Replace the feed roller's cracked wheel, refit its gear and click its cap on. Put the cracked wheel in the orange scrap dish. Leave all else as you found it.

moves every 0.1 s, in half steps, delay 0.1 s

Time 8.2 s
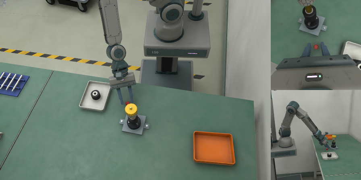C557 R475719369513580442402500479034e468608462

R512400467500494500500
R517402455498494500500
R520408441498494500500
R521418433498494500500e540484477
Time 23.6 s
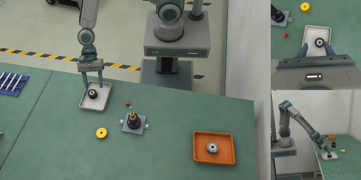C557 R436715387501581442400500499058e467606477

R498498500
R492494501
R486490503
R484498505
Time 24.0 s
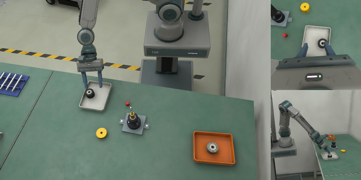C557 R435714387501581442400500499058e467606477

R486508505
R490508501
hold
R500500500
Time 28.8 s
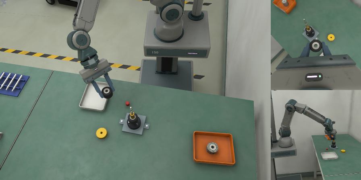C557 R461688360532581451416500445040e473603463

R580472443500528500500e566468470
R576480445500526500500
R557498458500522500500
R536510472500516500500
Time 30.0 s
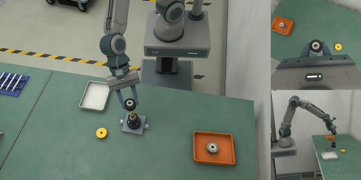C557 R483685344518581444405500470040e490595453

R500534500
R500540500
R500544500
R500542500
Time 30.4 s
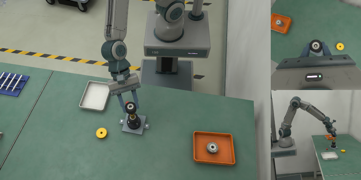C557 R483692344518581444405501470040e487598451

R500538500
R500532500
R500520500
R500510500
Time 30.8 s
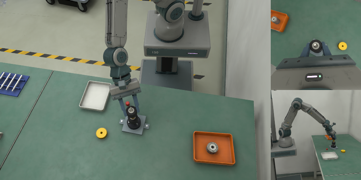C557 R483700344518581444405501470040e484600448

hold
hold
R500500500500500500500
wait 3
R500500500500500500518
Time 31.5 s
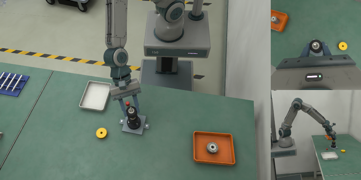C557 R483700344518581444405500470040e483601448

hold
hold
hold
R500494500
R500478500
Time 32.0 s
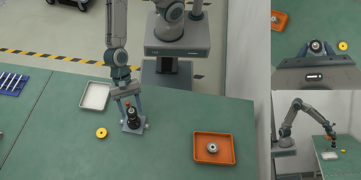C557 R483700344518581444405500470058e483601448

R500456500
R500430500500502500500
R490420499
R468430496500504500500
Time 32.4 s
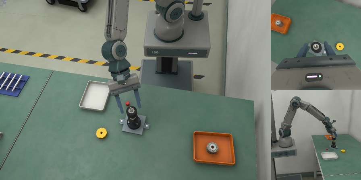C557 R482689344517581444404500471058e488597451

R441460490500504500504
R419504484498504500500
R411542484498506500500e435540482
R413566486498506498500
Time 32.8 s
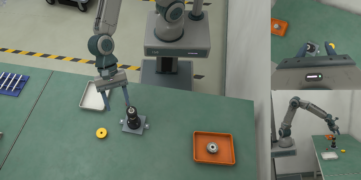C557 R469684342516580443404500474062e488597451

R423574489498506500500
R431582489498506500500
R441588490498506500500
R450596493500506500500
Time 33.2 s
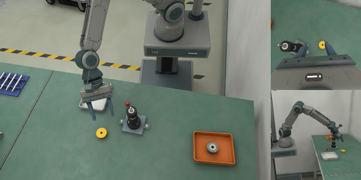C557 R453700340514580441403500478062e473608447

R464588494500506502500
R482570497498506502500
R492544499498504500500
R498520500
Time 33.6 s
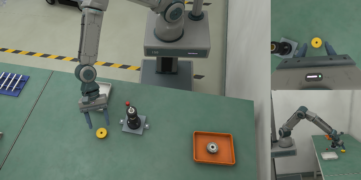C557 R447717339511579440402500481062e464619442

hold
hold
hold
R501512488
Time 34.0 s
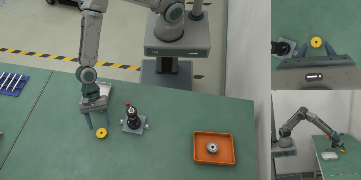C557 R447719338511579440402500482062e463620442

R504526476
R504538472
R503536478
R503522488
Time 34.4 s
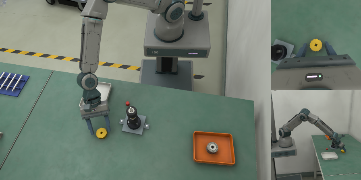C557 R447724334511579440402500482062e462624438

R502508496
hold
R500500502500500500460
R500500500500500500460
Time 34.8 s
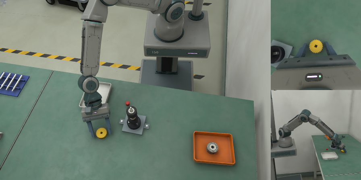C557 R448726333511579440402500482062e462626436

R500500500500500500460
R500500500500500500490
R500496500500500500490
R500480500500500500490e501492508
R502458500
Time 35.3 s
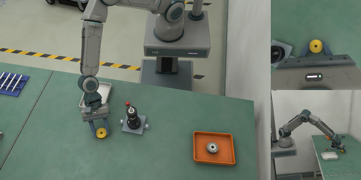C557 R448726333511579440402500482045e462626436

R506430502500496500500
R512408505500494500500
R522396507500494500500
R533396510500494500500
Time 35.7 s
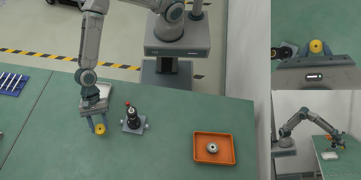C557 R449713333513579440402500480045e466619439

R547404515500494500500
R559412520500494500500e548444535
R573424523500494500500e552448538
R582438526500494500500e556450536
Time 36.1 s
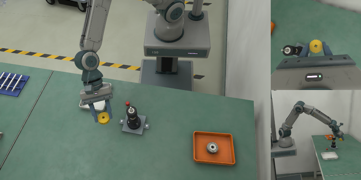C557 R458692336515579441403500476045e476606446

R592456528500494500500e556456532
R592474528500494500500
R573498523
R547512513500496500500
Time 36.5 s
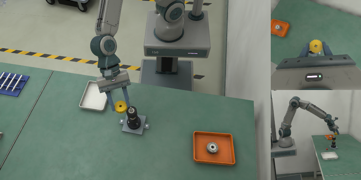C557 R476682342517579441404500472045e488596453

R522512507
hold
hold
hold
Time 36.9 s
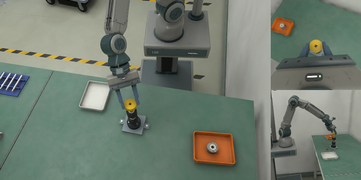C557 R483684344518579442405499470045e491595454

R498508500
R500516500
R500524498
R500524498
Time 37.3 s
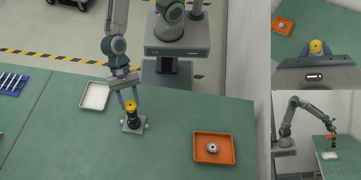C557 R483686344518579442405500470045e490596453

R500526500
R500526502
R500524500
R500520500
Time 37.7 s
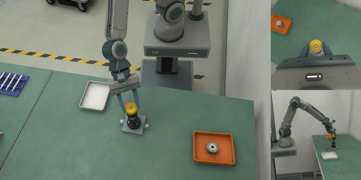C557 R483692344518579442405500470045e487597452

R500512500
hold
hold
R500500500
hold
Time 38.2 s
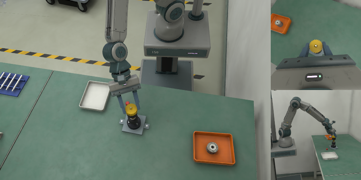C557 R483693344518579441405500470045e486598451

hold
hold
R500500500500500500517
hold
hold
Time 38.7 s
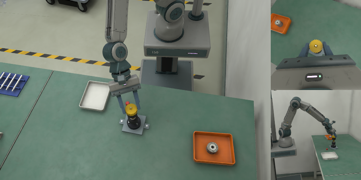C557 R483693344518579442405500470062e486598451

hold
R500494500
R500476500
R497466508
R492474528502502500500
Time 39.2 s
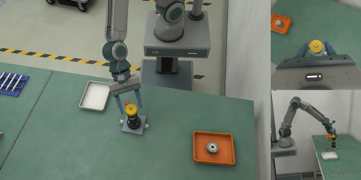C557 R483691344518579442405500470062e487598451

R484496551502504500472
R477526575502504500500
R472554586502506500500
R472572584502506500500
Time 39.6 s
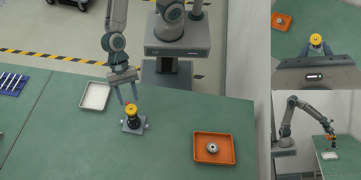C557 R480690354516580442404500472034e489594459

R475582576504506500500
R479590567504506500500
R484588551
R492574530502504500500
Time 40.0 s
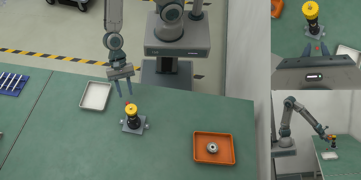C557 R475707370514581443403500477034e480598466

R495550514
R500524504
hold
hold
